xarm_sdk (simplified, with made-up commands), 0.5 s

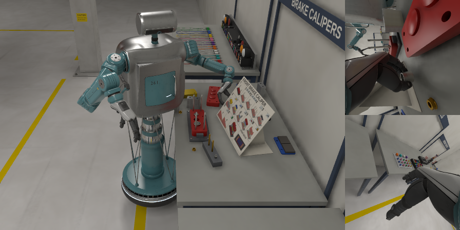R 584 -386 318, 0 0 -100, 98 18 0, 96, tips 15 -12 123, 21 106 124, 4 106 125. L 227 444 44, 71 0 -71, -1 100 0, 28, tips 16 -24 125, 24 -66 126, 7 -67 125. Base. Camera 1601 -780 1074, -73 43 -53, 50 87 1
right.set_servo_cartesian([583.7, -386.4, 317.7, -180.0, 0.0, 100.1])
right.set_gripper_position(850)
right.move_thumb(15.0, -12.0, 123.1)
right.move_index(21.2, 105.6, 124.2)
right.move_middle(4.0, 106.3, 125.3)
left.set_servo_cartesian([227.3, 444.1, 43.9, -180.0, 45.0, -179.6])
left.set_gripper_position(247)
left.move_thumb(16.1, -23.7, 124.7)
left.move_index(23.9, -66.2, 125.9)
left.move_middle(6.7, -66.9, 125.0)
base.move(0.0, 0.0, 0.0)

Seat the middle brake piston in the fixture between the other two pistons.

right.set_servo_cartesian([583.4, -386.4, 317.9, -180.0, 0.0, 100.1])
left.set_servo_cartesian([227.4, 443.0, 35.6, -179.9, 44.9, -179.6])
left.set_gripper_position(114)
left.move_thumb(16.6, -36.6, 121.7)
left.move_index(22.6, -57.4, 123.7)
left.move_middle(6.4, -62.8, 123.6)
base.move(-0.3, -0.1, 0.0)
